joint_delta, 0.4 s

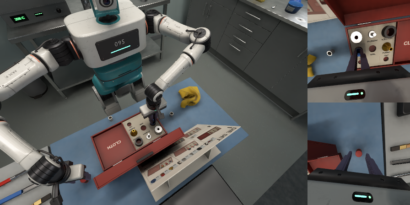R joints 99 65 -115 89 -86 73 -134, 469 -422 62, 0 0 -100, -40 -92 0, 56. L joints 99 11 -113 98 -84 68 -100, 406 10 58, 0 0 -100, -5 -100 0, 12. Torso joints 365. Base. Camera 697 -199 783, -45 32 -83, 56 83 2

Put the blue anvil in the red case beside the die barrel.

L492498495497493494501489 B500500500
